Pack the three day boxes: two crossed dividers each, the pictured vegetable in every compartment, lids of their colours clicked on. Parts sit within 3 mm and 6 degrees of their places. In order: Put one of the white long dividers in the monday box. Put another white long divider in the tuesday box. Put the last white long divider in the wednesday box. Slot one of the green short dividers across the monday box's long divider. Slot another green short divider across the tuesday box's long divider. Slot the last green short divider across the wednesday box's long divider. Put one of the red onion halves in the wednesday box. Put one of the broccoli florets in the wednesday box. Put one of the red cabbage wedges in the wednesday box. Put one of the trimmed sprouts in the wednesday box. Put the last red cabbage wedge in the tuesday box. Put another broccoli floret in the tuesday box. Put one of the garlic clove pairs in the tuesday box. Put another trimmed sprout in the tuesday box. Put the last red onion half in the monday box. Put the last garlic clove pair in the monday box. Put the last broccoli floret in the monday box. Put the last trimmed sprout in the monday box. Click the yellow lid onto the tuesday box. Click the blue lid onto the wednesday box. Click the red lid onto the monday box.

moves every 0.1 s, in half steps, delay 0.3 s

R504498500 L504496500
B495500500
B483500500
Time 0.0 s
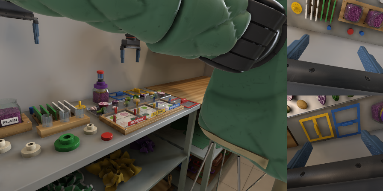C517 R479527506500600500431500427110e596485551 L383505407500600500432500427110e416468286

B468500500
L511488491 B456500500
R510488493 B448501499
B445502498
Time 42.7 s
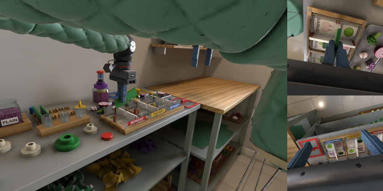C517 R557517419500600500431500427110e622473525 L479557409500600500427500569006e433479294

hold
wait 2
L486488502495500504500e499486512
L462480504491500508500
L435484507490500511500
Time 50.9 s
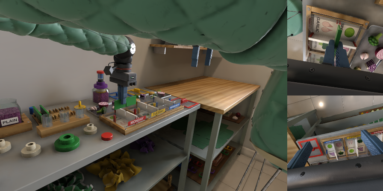C517 R558517419500600500431500427110e622473525 L479559409500600500427500568006e433479294

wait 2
L502500499501500502500
L503506501502502504500
L503508501503502503500
L502504499
L502502499
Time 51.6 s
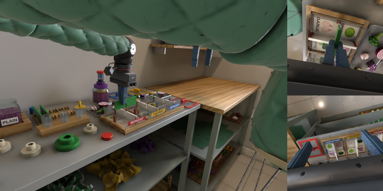C517 R558517419500600500431500427110e622473525 L479559409500600500427500568006e433479294

L503502501
L503504501
L502506499
L502508499
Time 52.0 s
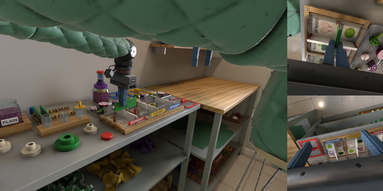C517 R558517419500600500431500427110e622473525 L479561409499600502427498569006e433480294

L503508501
L503508501
L504510498
L504510498
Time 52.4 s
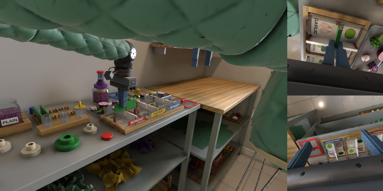C517 R558517419500600500431500427110e622473525 L479563409499600502427498569006e433481294

L503508501
L503508501
L502508499
L502508499
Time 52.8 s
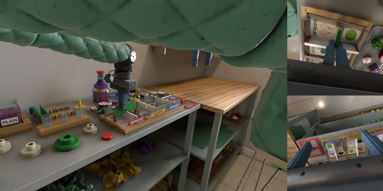C517 R558517419500600500431500427110e622473525 L479566409499600502427498569006e433482294

L503506501
L503506501
L504504498
hold
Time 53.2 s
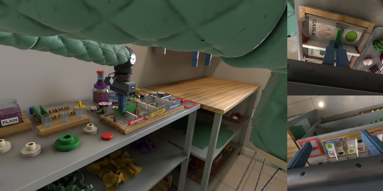C517 R558517419500600500431500427110e622473525 L479568409499600502427498569006e433484295

L502498499
hold
hold
hold
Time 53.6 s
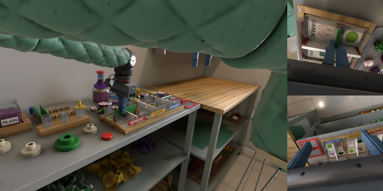C517 R558517419500600500431500427110e622473525 L479569409499600502427498569006e433484295

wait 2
L504498500
hold
L504498498
L504498498
L504502498
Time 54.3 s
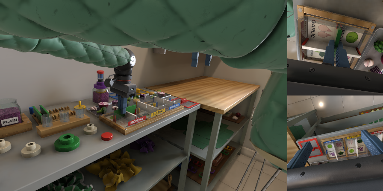C517 R558517419500600500431500427110e622473525 L479569409499600502427498569006e433484295

L503504501
L503508501
L502508499
L502508499
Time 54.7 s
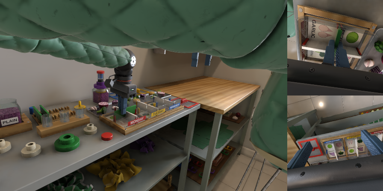C517 R558517419500600500431500427110e622473525 L479570409499600502427498569006e433485295

L503506501
L503504501
L502502499
hold
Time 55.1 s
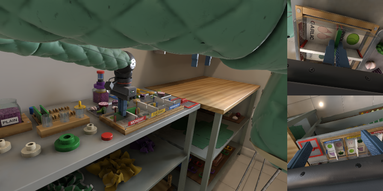C517 R558517419500600500431500427110e622473525 L479572409499600502427498569006e433486295

hold
L504500500500500500512
hold
hold
L502496499
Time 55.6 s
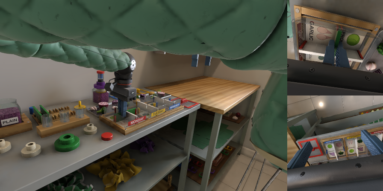C517 R558517419500600500431500427110e622473525 L479573409498600502428498569006e433486296

hold
hold
hold
hold
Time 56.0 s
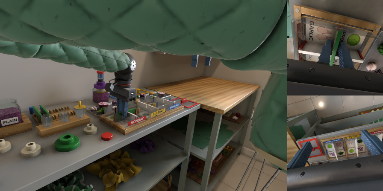C517 R558517419500600500431500427110e622473525 L479574409499600502427498569018e433486296

hold
L503498501
hold
L503498501
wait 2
L504476500
L502454499498496501500
L488438499498484501500
L475436498500474500500e502474486
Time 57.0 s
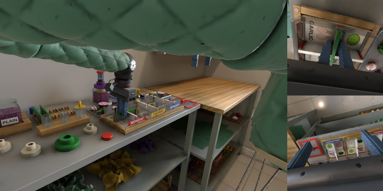C517 R558517419500600500431500427110e622473525 L479574409499600502427498569018e433487296

L457452497500468500500e503480481
L445470498500464500500e502492486
L436486498499462498500e502502484
L433494497499464498500e501506488
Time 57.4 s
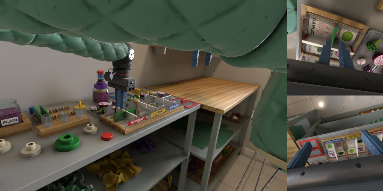C517 R558517419500600500431500427110e622473525 L476562409499600501420498560018e433482293

L433498497498464501500e500506491
L436496498499464503500e500500496
L435496496500464500500
L433494497500464500500
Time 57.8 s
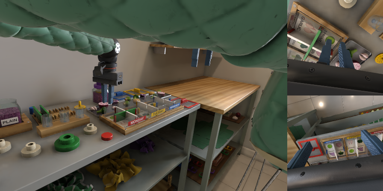C517 R558517419500600500431500427110e622473525 L464559408499600501408499539018e434481287

L433498497500464500500
L433498497500464500500
L433496497500464500500
L435496496501464502500
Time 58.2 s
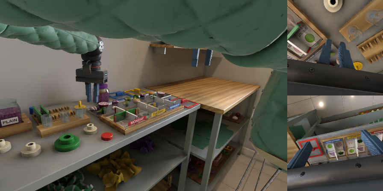C517 R558517419500600500431500427110e622473525 L448559408500600500400500510018e434481284

L436496498501464502500e499498512
L436496498501464502500
L433496497499462503500
L435498496498464501500
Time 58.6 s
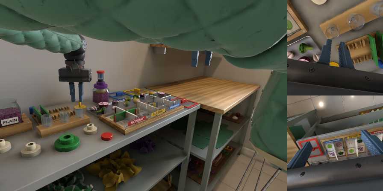C517 R557517419500600500431500427110e622473525 L432559407500600500402500482018e435482282

L433500497500464500500
L437504497501464502500
L442514497501466502500
L451524498501468502500e495512524
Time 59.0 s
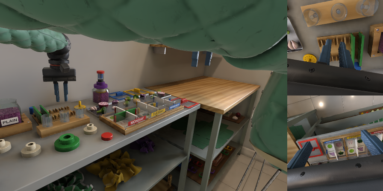C517 R558517419500600500431500427110e622473525 L417559406500600499410500456018e434482283

L471528498501476502500e495512524
L489524500500486500500e496514521
L500514500e497510519
Le497504519
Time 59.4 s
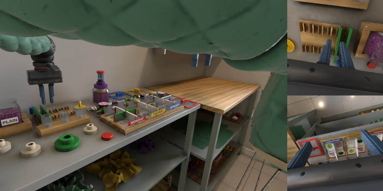C517 R558517419500600500431500427110e622473525 L405562406500600500423500436018e434483284

hold
hold
hold
hold
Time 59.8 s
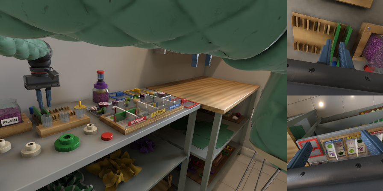C517 R558517419500600500431500427110e622473525 L402566405500600500429500429018e434484285

L503518501
L501538502
L500540500
L500528500501500502500
L502512499
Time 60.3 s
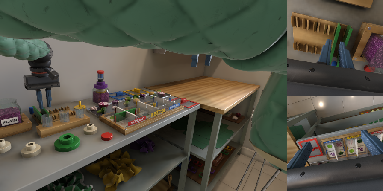C517 R558517419500600500431500427110e622473525 L402568405500600500429500429018e434485286

hold
L504496500
hold
L502496499500500500482
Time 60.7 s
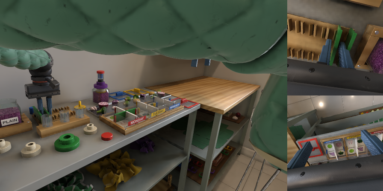C517 R557517419501600500431500427110e622473525 L401575406500600500429500429018e434488287

hold
hold
hold
L503492501
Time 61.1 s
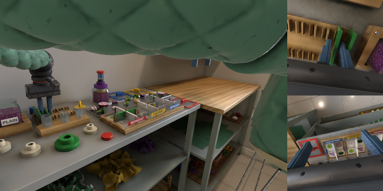C517 R558517419500600500431500427110e622473525 L402575406500600500429500429018e434488287

L503472501
L504446500500502500500e499484512
L516422502500510500500e500470509
L532410508500518500500
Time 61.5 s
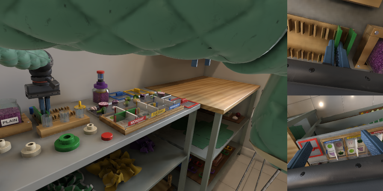C517 R558517419500600500431500427110e622473525 L401575406500600500429500429006e434488286

L557430514498528501500
L575458522498536501500
L587480525500538500500
L589492524499536498500e496498530
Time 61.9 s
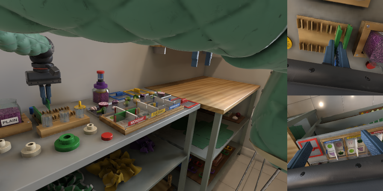C517 R558517419500600500431500427110e622473525 L405560406500600500424500435006e434482285

L592498525499538498500e496498535
L592498525500538500500e496500535
L594498524500538500500e496500535
L592496525499538498500
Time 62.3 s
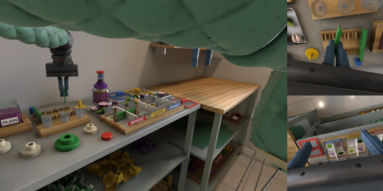C517 R558517419500600500431500427110e622473525 L422555411499600500409499458006e434480287

L592496525499538498500
L591498523502536499500
L591498523502538499500e498500549
L592496525500538500500e497494554
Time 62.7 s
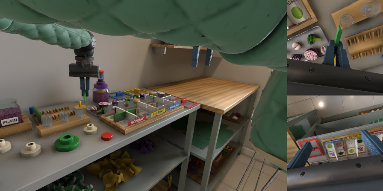C517 R558517419500600500431500427110e622473525 L439555416499600500402499482006e433479293

L593496527500538500500e499496562
L592498525499538498500
L591498523499538498500
L591498523500536500500
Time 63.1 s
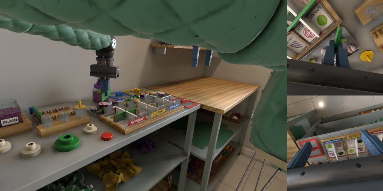C517 R558517419501600500431500427110e622473525 L461555422499600500401499515006e433478301

L594498524500538500500
L594498524500538500500e507500576
L587504523500536500500e508504573
L576510519500530500500e510506568
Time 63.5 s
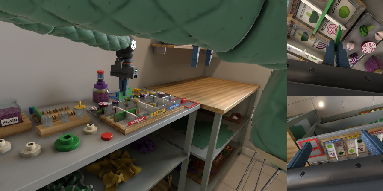C517 R558517419500600500431500427110e622473525 L478555427500600500408500539006e433478313

L554516513500520500500e507514550
L527516506500512500500e504516529
L511510500
hold
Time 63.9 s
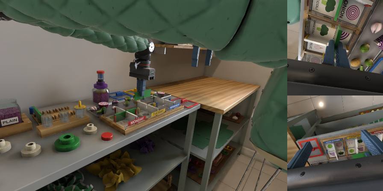C517 R558517419500600500431500427110e622473525 L499557433499600500423500564006e435477328

hold
hold
hold
hold
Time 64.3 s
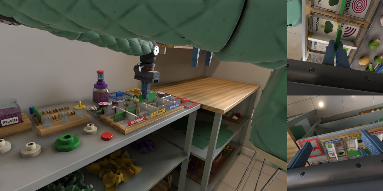C517 R558517419500600500431500427110e622473525 L503560434499600500427500568006e435479332

hold
L499498498
hold
hold
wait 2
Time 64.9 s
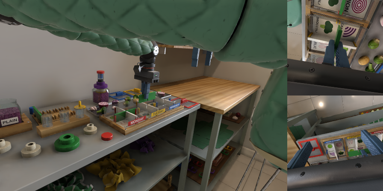C517 R558517419500600500431500427110e622473525 L503560434499600500427500568006e435479331

L503498497
L503500497501500497500
L503504497
L501506497
L501506497
L501508497
L502508499
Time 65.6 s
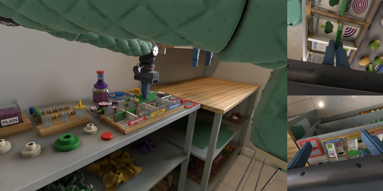C517 R558517419500600500431500427110e622473525 L503560434500600500427500568006e435480331

L502508499
L501510497
L501510497
L502508499
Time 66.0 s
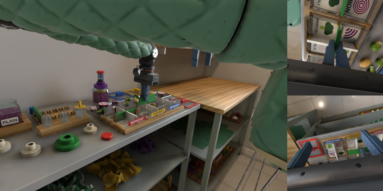C517 R558517419500600500431500427110e622473525 L503563433501600500427500568006e435481331

L502508499
L502508499
L502508499
L501508497
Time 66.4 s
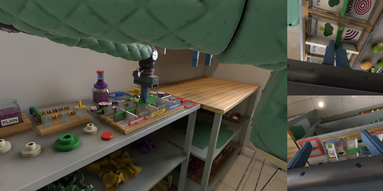C517 R558517419500600500431500427110e622473525 L503565433501600500427500568006e435483331

L501510497
L502510499
L502508499
L502506499
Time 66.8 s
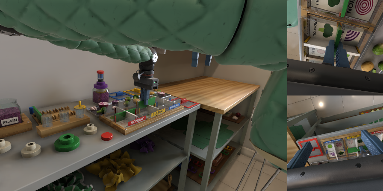C517 R558517419500600500431500427110e622473525 L503568433501600500427500568006e435484331

L502506499
L502508499
L501508497
L501508497
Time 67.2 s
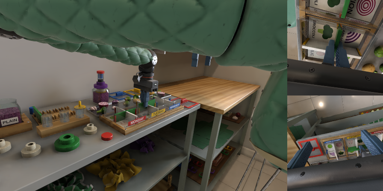C517 R558517419500600500431500427110e622473525 L503570433501600500427500568006e435485332

L502506499
L502506499
Le501498506
hold
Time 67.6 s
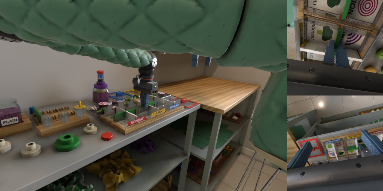C517 R558517419500600500431500427110e622473525 L503572433501600500427500568006e435487332

L502498499
hold
hold
L501498497501500502512
